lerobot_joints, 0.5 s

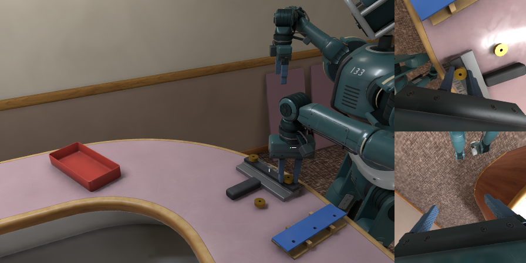R joints 127 52 -93 126 -56 97 -104, 304 -178 177, 0 0 -100, 0 100 0, 110. L joints 96 74 -89 126 -85 95 140, 355 298 45, 0 0 -100, 100 -3 0, 28. Torso joints 473. Base. Camera 541 1084 590, 6 -89 -45, -100 -5 -5
{"right_j1.pos": 127.1, "right_j2.pos": 52.1, "right_j3.pos": -93.5, "right_j4.pos": 126.3, "right_j5.pos": -56.2, "right_j6.pos": 97.1, "right_j7.pos": -104.2, "right_grip.pos": 100, "left_j1.pos": 96.3, "left_j2.pos": 73.8, "left_j3.pos": -88.7, "left_j4.pos": 125.6, "left_j5.pos": -84.5, "left_j6.pos": 94.9, "left_j7.pos": 140.2, "left_grip.pos": 25, "t1.pos": 473.4, "forward.pos": 0.0, "left.pos": 0.0, "turn_left.pos": 0.0}

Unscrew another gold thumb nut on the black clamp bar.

{"right_j1.pos": 127.1, "right_j2.pos": 52.1, "right_j3.pos": -93.5, "right_j4.pos": 126.4, "right_j5.pos": -56.2, "right_j6.pos": 97.1, "right_j7.pos": -104.2, "right_grip.pos": 100, "left_j1.pos": 95.8, "left_j2.pos": 73.9, "left_j3.pos": -88.0, "left_j4.pos": 125.5, "left_j5.pos": -84.4, "left_j6.pos": 95.0, "left_j7.pos": 157.9, "left_grip.pos": 34, "t1.pos": 473.5, "forward.pos": -0.1, "left.pos": 0.1, "turn_left.pos": 0.0}
